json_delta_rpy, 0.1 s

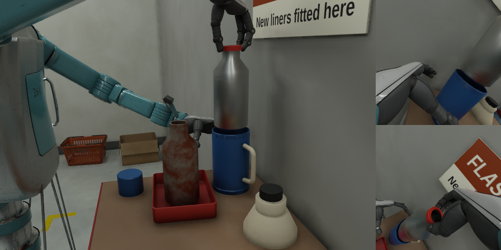R 593 -134 366, 0 0 -100, 97 26 0, 41, tips 16 17 124, 21 74 125, 4 74 125. L 586 -62 104, 9 -94 -34, -100 -10 0, 96, tips 15 17 120, 21 -113 119, 4 -114 120. Base. Camera 299 -812 379, 25 93 -27, 96 -27 -4

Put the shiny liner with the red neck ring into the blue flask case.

{"right": {"position": {"x": 0.3, "y": -0.2, "z": -6.2}, "grip": 0.28}, "left": {"position": {"x": 1.3, "y": -15.1, "z": -1.2}, "thumb": {"thumb_x": -0.2, "thumb_y": -6.6, "thumb_z": 2.1}, "index": {"index_x": -0.1, "index_y": 4.3, "index_z": 1.4}, "middle": {"middle_x": 0.0, "middle_y": 3.1, "middle_z": 0.3}}}
